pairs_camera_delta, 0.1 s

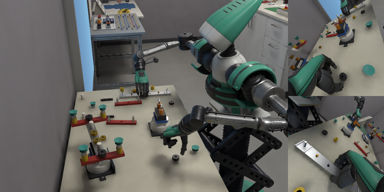R 6 -14 1776, 3 90 44, 18 43 -88, 26, tips 16 26 124, 21 67 125, 4 66 125, -12 65 122, -27 64 109. L 128 210 1216, 3 90 44, 71 29 -64, 31, tips 15 -15 125, 15 -78 126, 6 -43 74, -10 -40 66, -21 -39 60. Base. Camera 786, -3 -90 -44

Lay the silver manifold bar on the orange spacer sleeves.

R: position x=-1 y=-20 z=-11 rotation rx=+0.0 ry=+0.1 rz=+0.1 grip=-15 thumb thumb_x=+3 thumb_y=+34 thumb_z=-13 index index_x=-1 index_y=-17 index_z=-6 middle middle_x=+0 middle_y=-12 middle_z=-4 ring ring_x=+1 ring_y=-6 ring_z=-2 little little_x=+0 little_y=-1 little_z=+0 | L: position x=+0 y=+0 z=+0 grip=-1 thumb thumb_x=+0 thumb_y=+0 thumb_z=+0 middle middle_x=+0 middle_y=+0 middle_z=+0 ring ring_x=+0 ring_y=+0 ring_z=+0 little little_x=+0 little_y=+0 little_z=+0 | base forward=+0 left=+0 turn_left=+0.0
